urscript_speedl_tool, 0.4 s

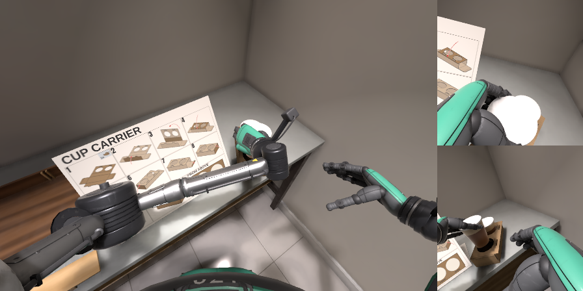R 282 420 225, -78 58 24, 28 -2 96, 96, tips 15 -11 123, 21 105 124, 4 105 126, -13 106 121, -28 104 103. L 127 434 416, 44 64 62, 82 0 -58, 77, tips 14 -2 124, 22 -99 126, 4 -90 126, -12 -94 122, -27 -93 108. Base. Head -2 47. Camera 602, 0 76 65, 100 0 0

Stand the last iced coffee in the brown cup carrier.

speedl(in_tool([0.000, 0.000, 0.000, 0.00, 0.00, 0.00]), a=5) # right
rq_move(0) # right
set_thumb([0.000, 0.000, 0.000]) # right
set_index([0.000, 0.000, 0.000]) # right
set_middle([0.000, 0.000, 0.000]) # right
set_ring([0.000, 0.000, 0.000]) # right
set_little([0.000, 0.000, 0.000]) # right
speedl(in_tool([-0.015, -0.001, 0.018, 0.00, 0.00, 0.00]), a=5) # left
rq_move(89) # left
set_thumb([0.000, 0.000, 0.000]) # left
set_index([0.000, 0.000, 0.000]) # left
set_middle([0.000, 0.000, 0.000]) # left
set_ring([0.000, 0.000, 0.000]) # left
set_little([0.000, 0.000, 0.000]) # left
set_base([0.000, 0.000, 0.000])
set_head([0.00, 0.00])
